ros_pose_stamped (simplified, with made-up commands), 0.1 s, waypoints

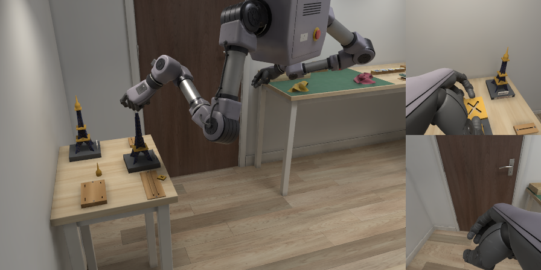R 348 -333 192, 37 53 -76, 82 -58 0, 19, tips 15 30 124, 22 63 126, 5 64 126, -11 40 66, -27 38 59. L 404 391 249, 47 -22 -86, -32 -94 7, 20, tips 16 -22 108, 23 -70 110, 5 -44 67, -12 -42 59, -28 -39 53. Base. Camera -649 1131 700, 62 -66 -41, -73 -68 -1
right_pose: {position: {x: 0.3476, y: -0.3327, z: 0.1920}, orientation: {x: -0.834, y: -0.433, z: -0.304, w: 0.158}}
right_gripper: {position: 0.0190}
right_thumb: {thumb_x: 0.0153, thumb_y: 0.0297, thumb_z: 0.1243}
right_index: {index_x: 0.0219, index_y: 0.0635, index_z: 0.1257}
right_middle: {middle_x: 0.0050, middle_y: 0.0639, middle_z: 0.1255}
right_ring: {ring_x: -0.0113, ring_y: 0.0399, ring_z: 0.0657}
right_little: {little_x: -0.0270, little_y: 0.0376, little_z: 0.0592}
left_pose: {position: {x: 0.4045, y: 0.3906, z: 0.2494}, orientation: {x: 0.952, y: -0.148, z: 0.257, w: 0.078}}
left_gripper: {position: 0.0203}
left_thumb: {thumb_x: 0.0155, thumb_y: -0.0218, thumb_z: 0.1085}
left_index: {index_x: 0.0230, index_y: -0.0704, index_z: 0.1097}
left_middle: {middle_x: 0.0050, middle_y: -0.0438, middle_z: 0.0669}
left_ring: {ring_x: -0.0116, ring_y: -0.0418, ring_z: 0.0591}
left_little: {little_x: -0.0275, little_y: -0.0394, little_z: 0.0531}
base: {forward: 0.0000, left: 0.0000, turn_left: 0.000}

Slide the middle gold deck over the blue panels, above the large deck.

right_pose: {position: {x: 0.3476, y: -0.3329, z: 0.1921}, orientation: {x: -0.832, y: -0.437, z: -0.303, w: 0.159}}
right_thumb: {thumb_x: 0.0155, thumb_y: 0.0296, thumb_z: 0.1238}
right_index: {index_x: 0.0217, index_y: 0.0632, index_z: 0.1258}
right_middle: {middle_x: 0.0050, middle_y: 0.0645, middle_z: 0.1251}
right_ring: {ring_x: -0.0114, ring_y: 0.0398, ring_z: 0.0653}
right_little: {little_x: -0.0274, little_y: 0.0381, little_z: 0.0591}
left_pose: {position: {x: 0.4031, y: 0.3913, z: 0.2315}, orientation: {x: 0.952, y: -0.147, z: 0.257, w: 0.078}}
left_gripper: {position: 0.0055}
left_thumb: {thumb_x: 0.0159, thumb_y: -0.0254, thumb_z: 0.1075}
left_index: {index_x: 0.0230, index_y: -0.0664, index_z: 0.1084}
left_middle: {middle_x: 0.0050, middle_y: -0.0438, middle_z: 0.0662}
left_ring: {ring_x: -0.0118, ring_y: -0.0419, ring_z: 0.0586}
left_little: {little_x: -0.0275, little_y: -0.0399, little_z: 0.0518}
base: {forward: 0.0002, left: 0.0002, turn_left: 0.000}
